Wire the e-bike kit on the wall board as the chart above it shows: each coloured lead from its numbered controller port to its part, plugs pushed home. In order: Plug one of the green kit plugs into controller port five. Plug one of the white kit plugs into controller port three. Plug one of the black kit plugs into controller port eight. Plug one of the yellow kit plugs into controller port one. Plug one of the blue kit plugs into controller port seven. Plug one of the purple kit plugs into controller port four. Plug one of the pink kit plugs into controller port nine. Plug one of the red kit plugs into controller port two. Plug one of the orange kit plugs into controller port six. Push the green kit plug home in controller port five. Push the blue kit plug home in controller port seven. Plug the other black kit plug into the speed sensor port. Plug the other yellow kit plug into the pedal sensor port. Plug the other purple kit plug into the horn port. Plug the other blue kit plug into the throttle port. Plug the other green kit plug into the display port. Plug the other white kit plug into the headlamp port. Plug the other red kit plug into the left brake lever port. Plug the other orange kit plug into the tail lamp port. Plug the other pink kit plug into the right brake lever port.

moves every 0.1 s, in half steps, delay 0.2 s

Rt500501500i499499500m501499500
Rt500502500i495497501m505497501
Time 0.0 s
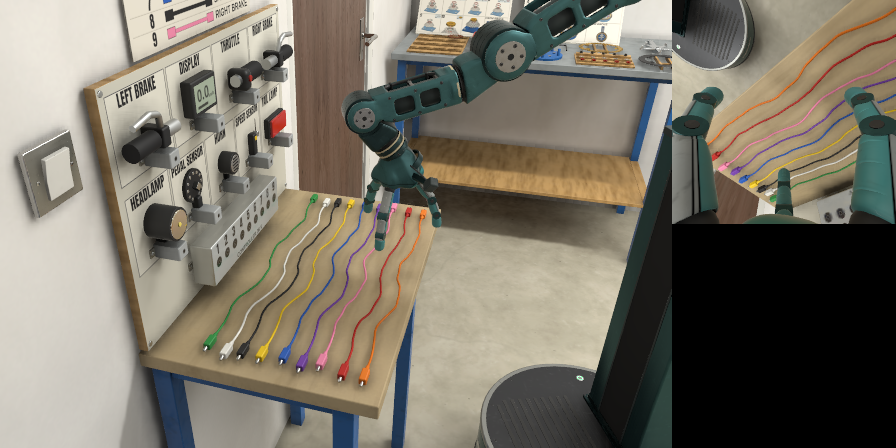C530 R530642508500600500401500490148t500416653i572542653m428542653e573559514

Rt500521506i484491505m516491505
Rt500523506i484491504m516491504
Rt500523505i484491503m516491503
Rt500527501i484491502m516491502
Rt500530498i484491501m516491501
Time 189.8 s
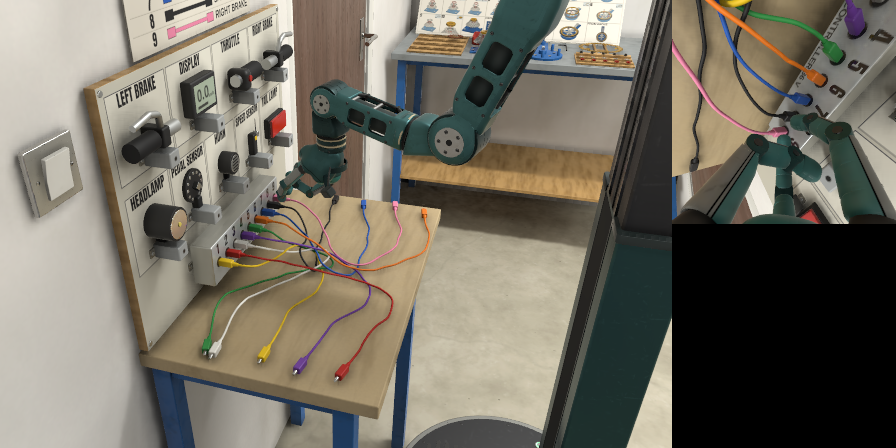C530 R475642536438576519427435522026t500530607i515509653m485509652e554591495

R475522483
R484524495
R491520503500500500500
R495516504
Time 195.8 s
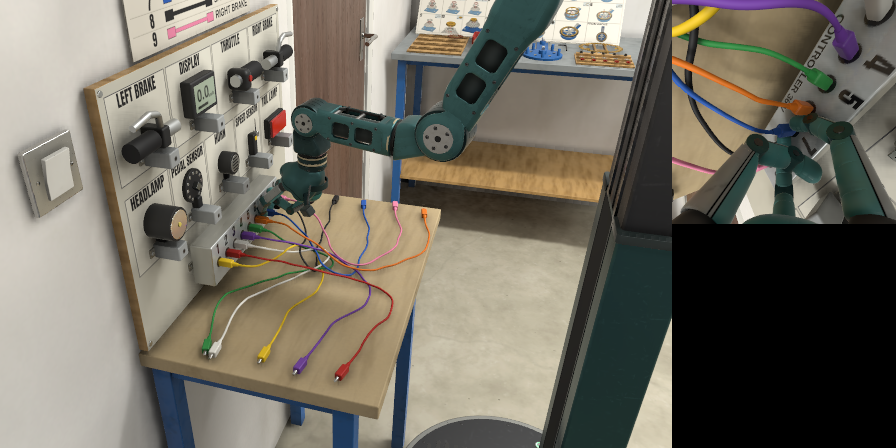C530 R466648532437575519428434522025t500530606i515508651m486508652e550589495

R549454521500528500500i502501501m498501501
R547468533500536500500t500500499i499499502m501500501
R539484542500540500500
R534494546499540498500t500500501i498499501
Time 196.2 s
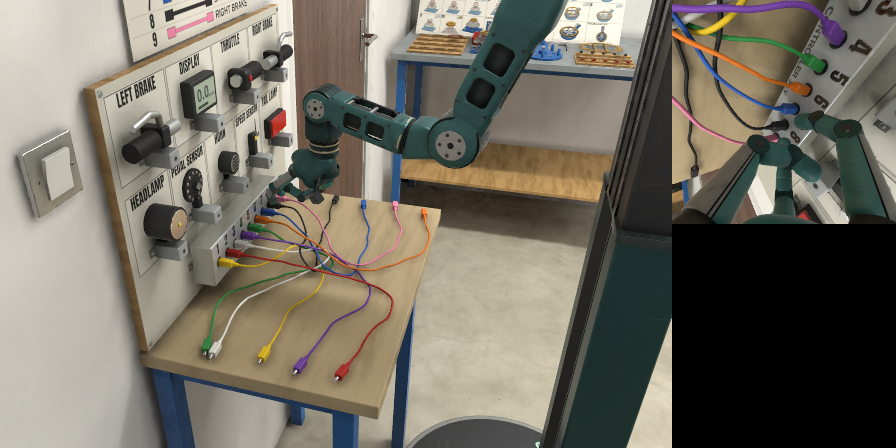C530 R476639536441575529433434533032t500529606i519511651m481511652e556592493

R533496548499538498500t500500501
R534496550500538500500
R534498550500540500500
R533500548500540500500
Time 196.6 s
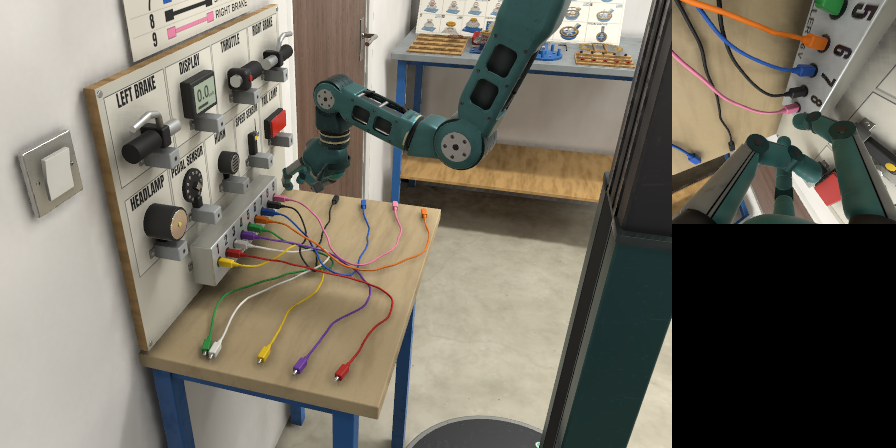C530 R483638544450576542442435549030t500530607i518510652m482510652e557592494

R532500546500538500500
R533502548500538500500
R530504547500538500500
R528510546500540500500
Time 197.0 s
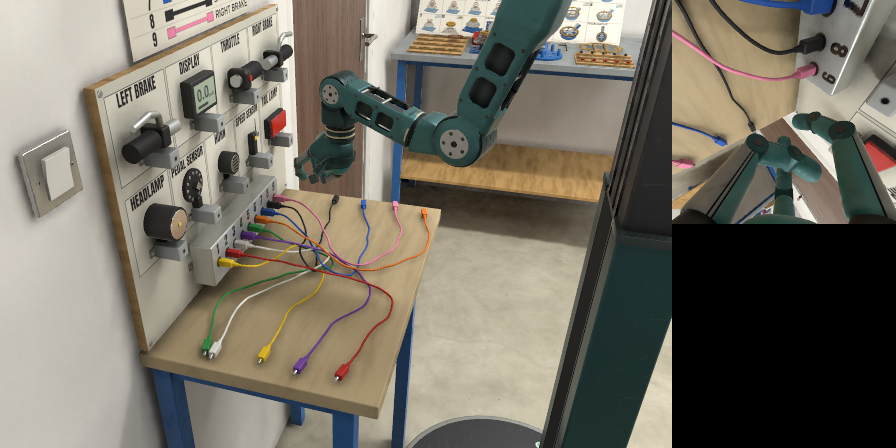C530 R490638554463576554458435563030t500529607i518510652m482510652e557591497

R523514543499540498500
R520518540499538498500
R516520537500538500500
R513528534500538500500
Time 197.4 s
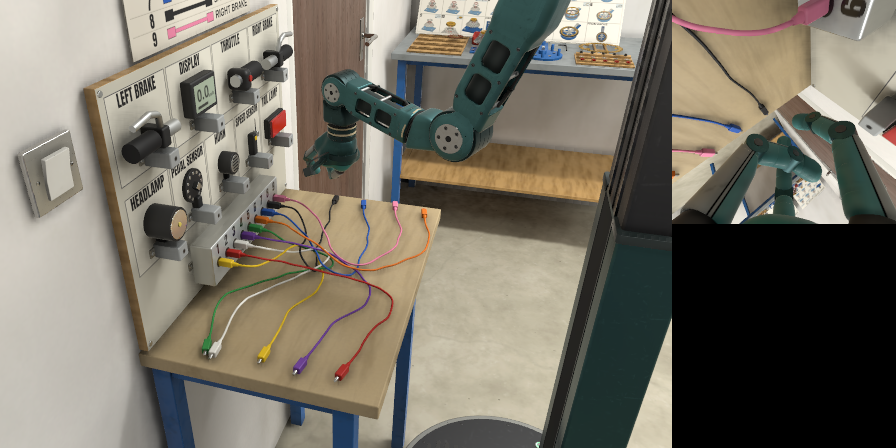C530 R496640564480576562477435573030t500530606i518510652m482510652e554590500

R509532533500540500500
R504538530500538500500
R500542525500536500500
R498542520498532501500
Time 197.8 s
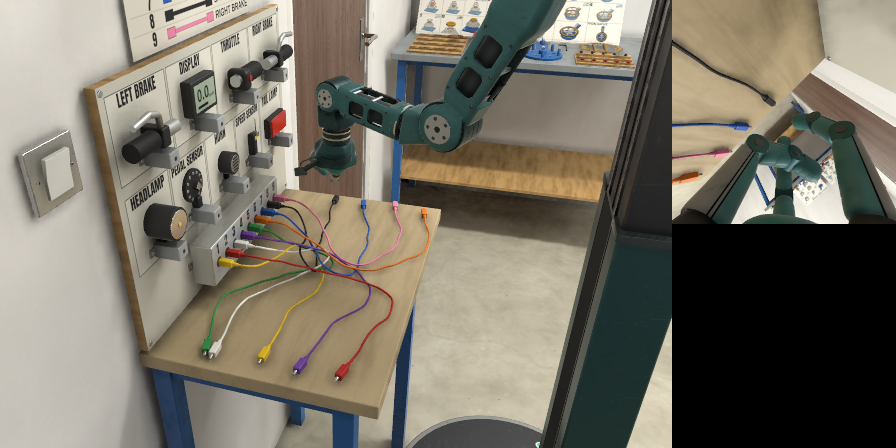C530 R500647572501576565501435576030t500529606i518510652m482510652e550587506

R496536514498526501500
R494528508500518500500
R495520504500512500500
R498512501
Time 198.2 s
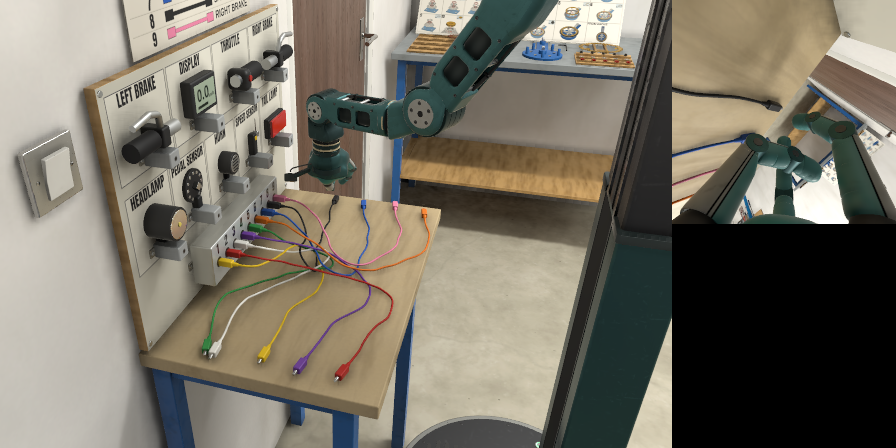C530 R499654575513577563514436575030t500530606i518510652m482510652e543582511

hold
R500500500500500500500
hold
hold
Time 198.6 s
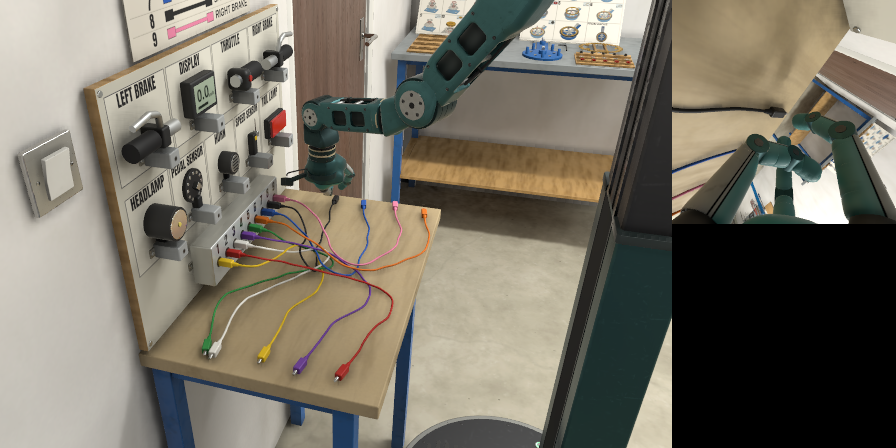C530 R499656575515576563517435574030t500530606i518510652m482510652e542580512

R511482496
R527460493
R544438487
R552426485
R550430485500502500500
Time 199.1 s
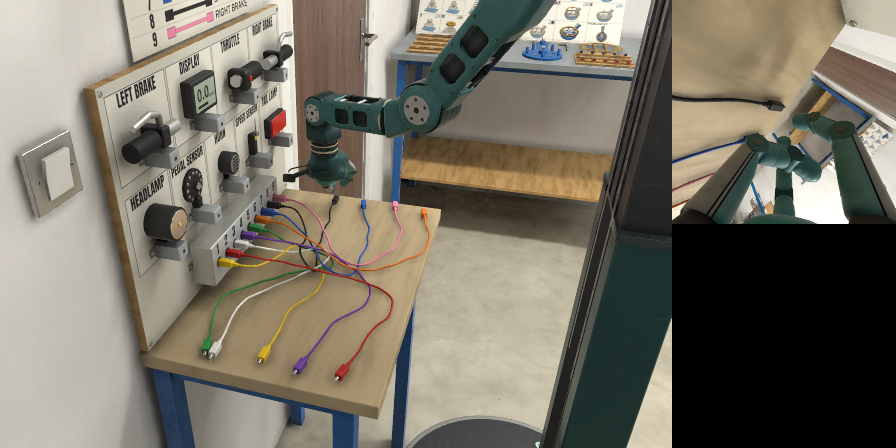C530 R502651574515577563517436575030t500529607i518510652m482510652e548585508

R541444490
R523468494
hold
hold
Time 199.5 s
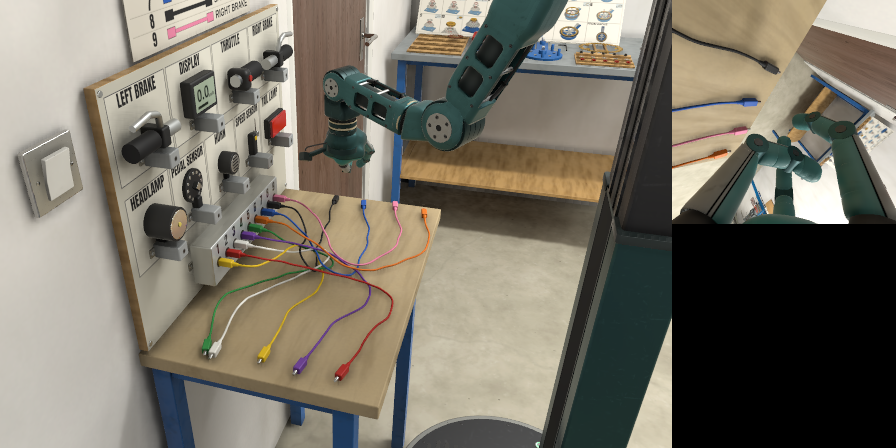C530 R511638572514577563518436575030t500530606i518510652m482510652e554589504

hold
B501500500
B509500500
B521500500
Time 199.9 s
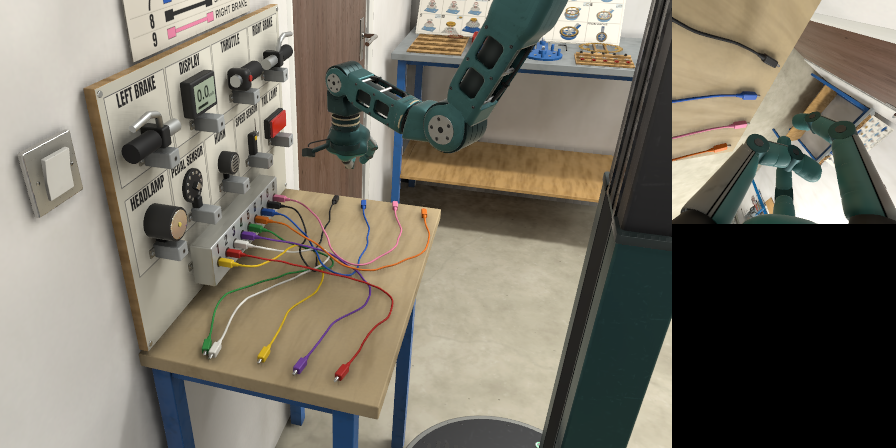C530 R512638572515577563518436574030t500529607i518510652m482510652e554589504

B528500501
B523500501
hold
hold
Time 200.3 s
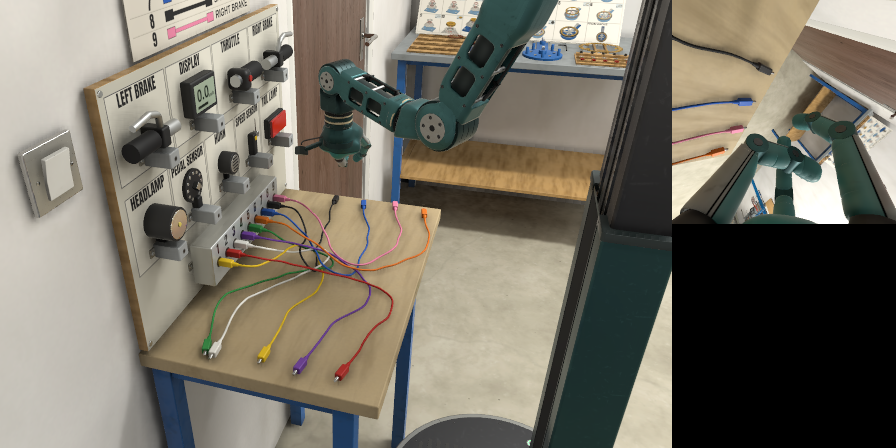C530 R504637574515577563518436574030t500530606i518510652m482510652e545589506

hold
hold
hold
hold
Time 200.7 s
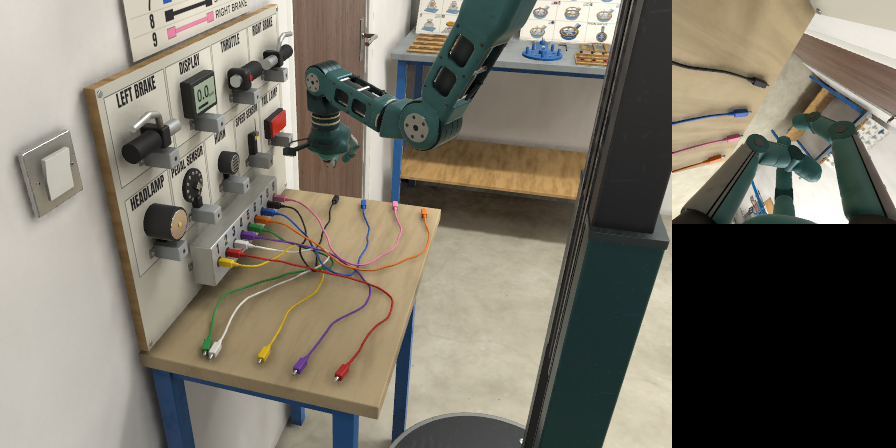C530 R504637574515577563518436574030t500530606i518510652m482510652e545589507

hold
hold
hold
hold
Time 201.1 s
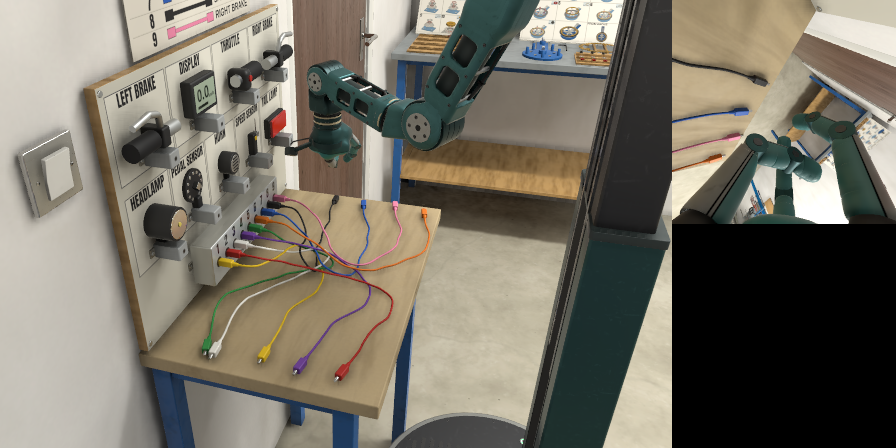C530 R502638574515577562517436575030t500529607i518510652m482510652e545589507

R499514503500502500500
R492534507
R488554508500504500500
R490564508
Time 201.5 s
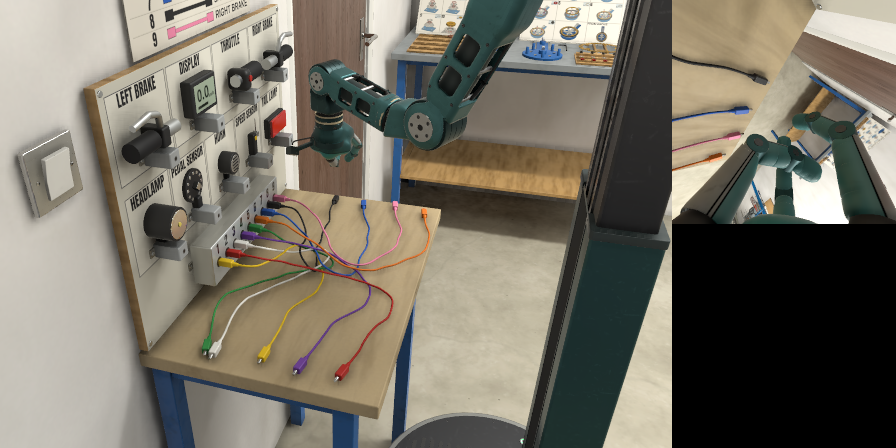C530 R503639574516577562518436574030t500530606i518510652m482510652e544588507

R493560504501502502500
R494550502
R494536502
R494524502
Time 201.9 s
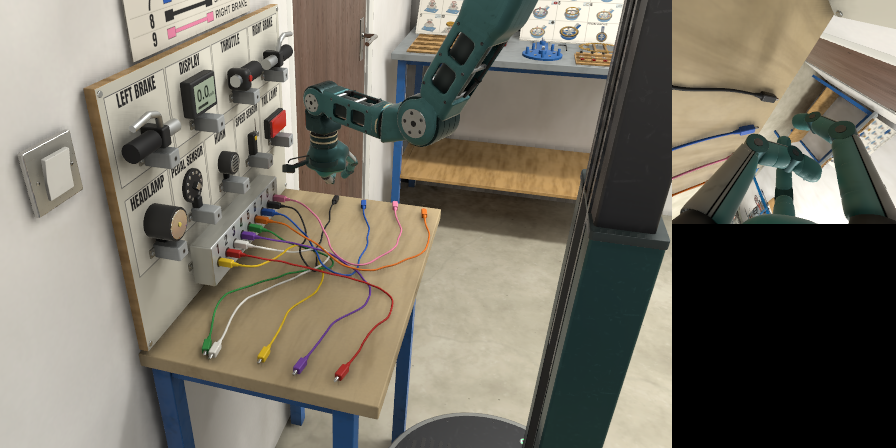C530 R501652576517576562520435574030t500529607i518510652m482510652e542587509

R496514501
hold
hold
hold
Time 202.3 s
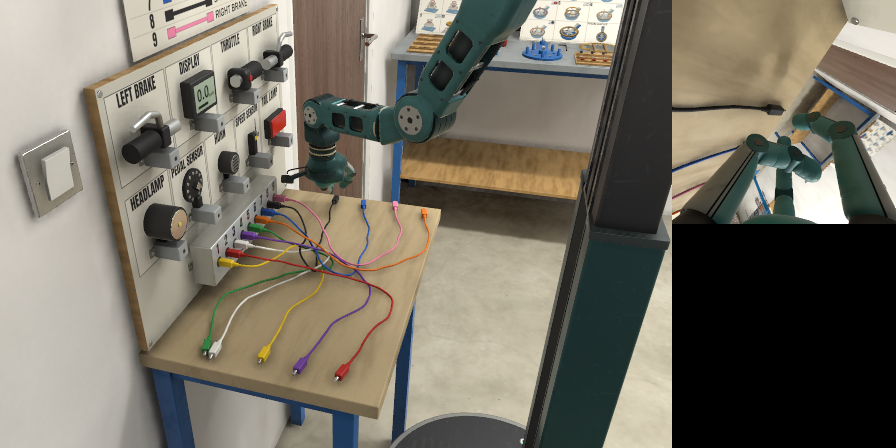C530 R500656576517576562520435574030t500530606i518510652m482510652e541586510

R500512500498502501500
R500524500
R498532501
R498532501
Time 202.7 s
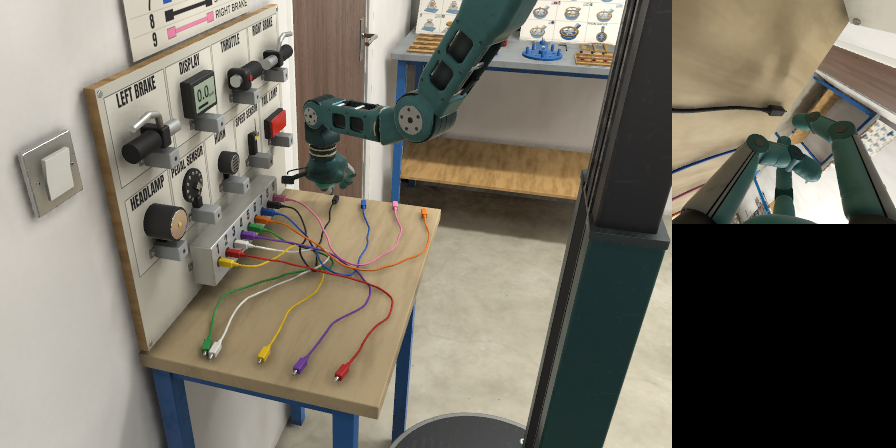C530 R500658576517577562521436574030t500529607i518510652m482510652e541586510

R500528500
R501520497
R500512500
R498506501
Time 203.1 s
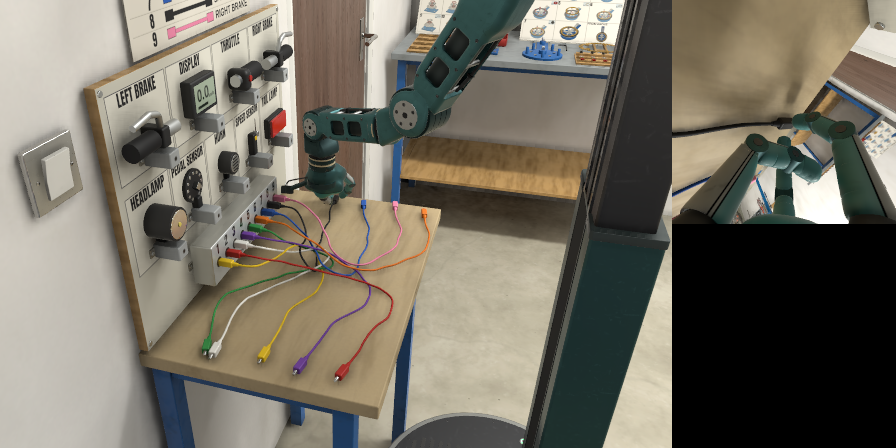C530 R500664576517577562521436574030t500530606i518510652m482510652e539585512

hold
hold
hold
R502500499
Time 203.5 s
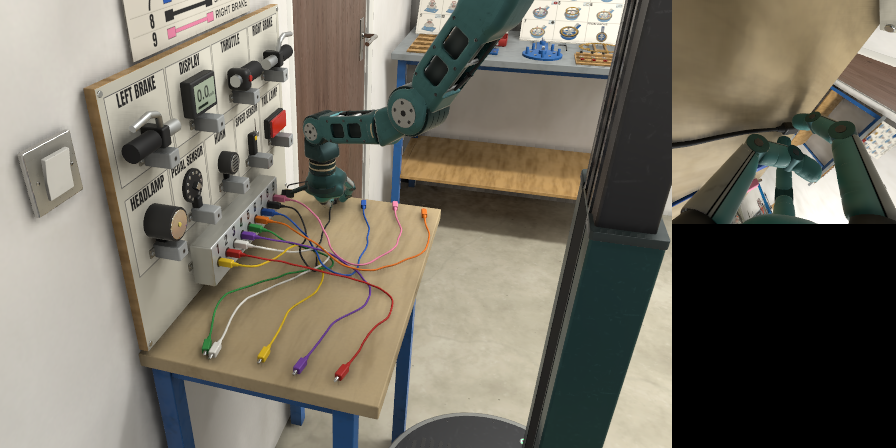C530 R500665576517577562521436574030t500530606i518510652m482510652e538584512

Ri493496501m507496501
Ri486492493m514492493
Ri486492493m514492493
Ri486492492m514492492
Ri487492492m513492492
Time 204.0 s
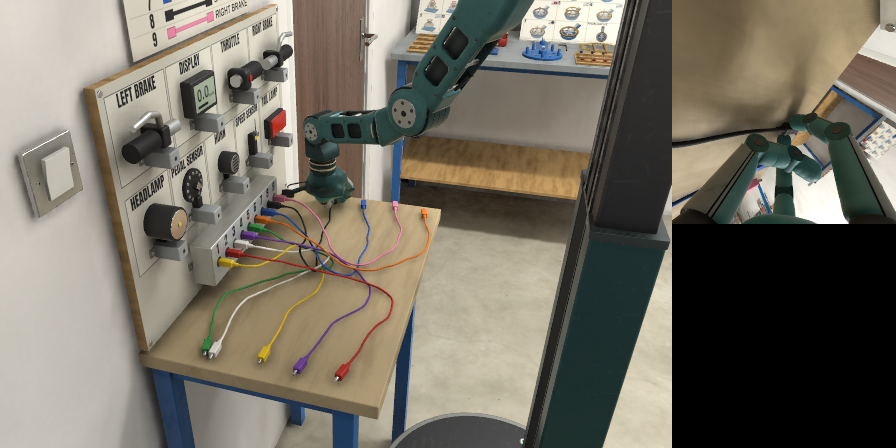C530 R500665576517577562521436574022t500529607i512507652m488507652e539584512

hold
hold
Rt500500498
Rt500499497
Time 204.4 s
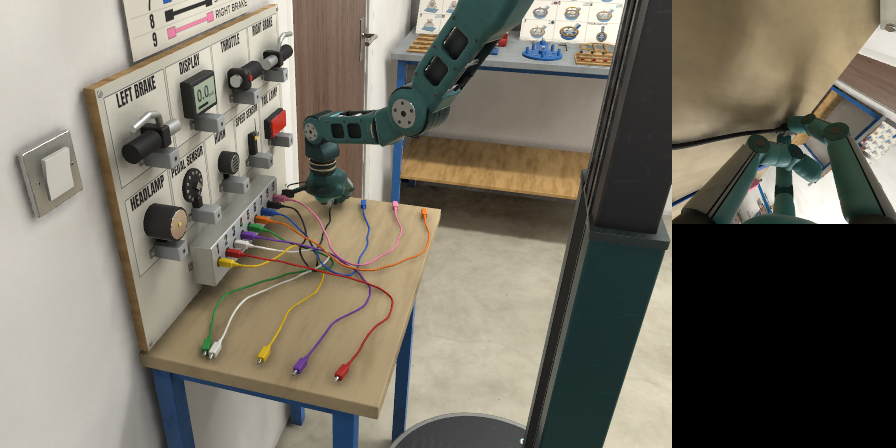C530 R500665576517577562521436574021t500529605i512507651m488507651e539584512

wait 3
R499474496
R498448494501498497500
R497420492503488495500
R501408491504478492500
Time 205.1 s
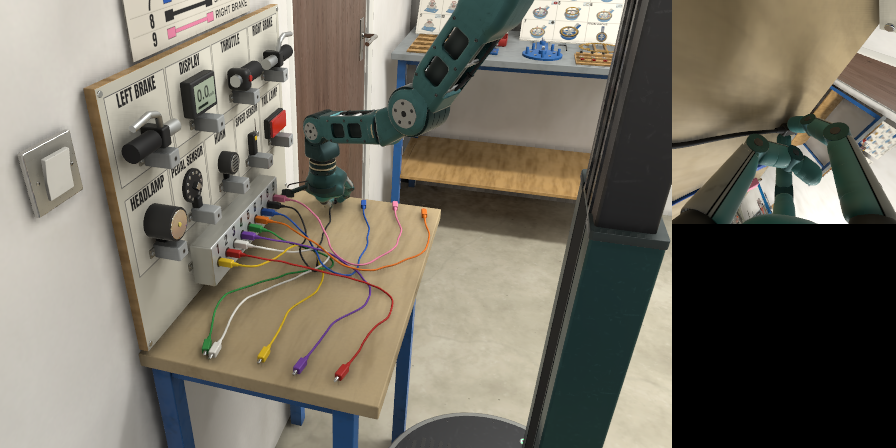C530 R500662576517577562521436574021t500528604i512507651m488507651e540586510

R501408491507470489500
R502418493509466489500
R501426496508464487500
R500430494508464487500
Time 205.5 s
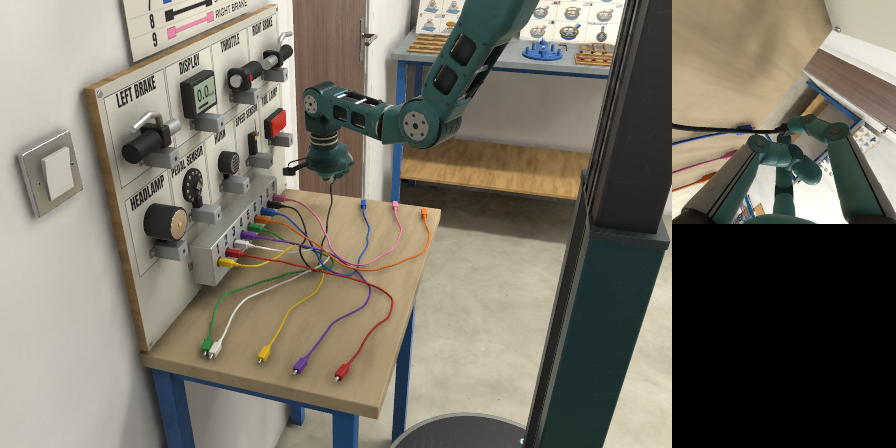C530 R499644574510574566505433574021t500528604i512507651m488507651e545589505

R499436490511464488500
R499444485511464490500
R496454480513464489500
R494462477516464491500
